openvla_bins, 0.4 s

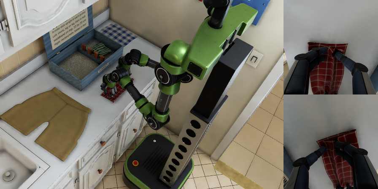R -129 -130 2057, -13 64 76, 78 54 -32, 23, tips 0 -21 145, 12 19 146, -12 19 146. L -216 -7 1940, -13 64 75, -84 -48 26, 22, tips 0 20 146, 12 -18 147, -12 -18 147. Base. Camera 1539, 15 -62 -77

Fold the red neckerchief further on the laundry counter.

126 121 122 128 128 128 77 128 121 128 128 135 128 128 135 128 127 121 122 128 128 128 76 128 137 128 128 120 128 128 120 128 128 128 128
